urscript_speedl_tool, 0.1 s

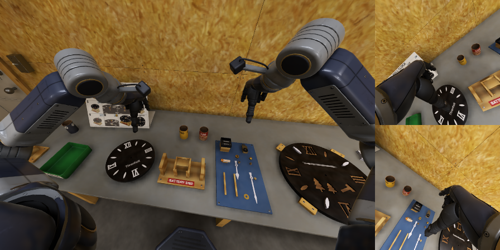R 204 267 353, 0 100 0, 15 0 99, 72, tips 15 -12 123, 15 105 124, 6 44 74, -10 40 66, -21 39 60. L -168 307 349, 0 100 0, -14 0 -99, 72, tips 15 12 123, 15 -105 124, 6 -44 75, -10 -40 66, -21 -39 60. Base. Camera 635, 0 70 71, 100 0 0

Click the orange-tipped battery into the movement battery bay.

speedl(in_tool([-0.004, -0.003, 0.080, 0.01, 0.00, 0.44]), a=5) # right
rq_move(117) # right
set_thumb([0.000, 0.021, -0.003]) # right
set_index([0.000, -0.015, 0.000]) # right
set_middle([0.000, 0.000, 0.000]) # right
set_ring([0.000, 0.000, 0.000]) # right
set_little([0.000, 0.000, 0.000]) # right
speedl(in_tool([0.000, 0.000, 0.000, 0.00, 0.00, 0.00]), a=5) # left
rq_move(65) # left
set_thumb([0.000, 0.000, 0.000]) # left
set_index([0.000, 0.000, 0.000]) # left
set_middle([0.000, 0.000, 0.000]) # left
set_ring([0.000, 0.000, 0.000]) # left
set_little([0.000, 0.000, 0.000]) # left
set_base([0.000, 0.000, 0.00])
